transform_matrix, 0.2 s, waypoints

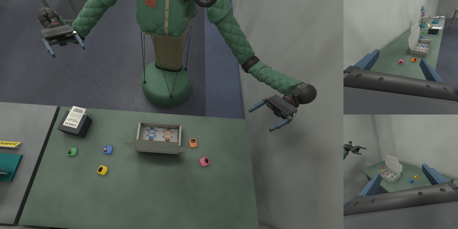R 608 -279 356, 68 73 -7, 72 -66 21, 110. L 701 581 260, 64 -74 -21, -76 -55 -35, 110. Base. Camera 1051 251 922, -40 -6 -92, -21 98 2
right matrix: -0.103 0.725 0.681 0.608 0.194 -0.657 0.728 -0.279 0.976 0.207 -0.073 0.356; gripper: 0.110
left matrix: -0.146 -0.758 0.635 0.701 -0.386 -0.548 -0.742 0.581 0.911 -0.354 -0.213 0.260; gripper: 0.110
base: 0.000 0.000 0.000

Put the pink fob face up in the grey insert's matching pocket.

right matrix: -0.104 0.725 0.681 0.608 0.194 -0.657 0.729 -0.279 0.976 0.207 -0.072 0.356
left matrix: -0.183 -0.790 0.585 0.734 -0.481 -0.447 -0.754 0.544 0.857 -0.419 -0.298 0.251
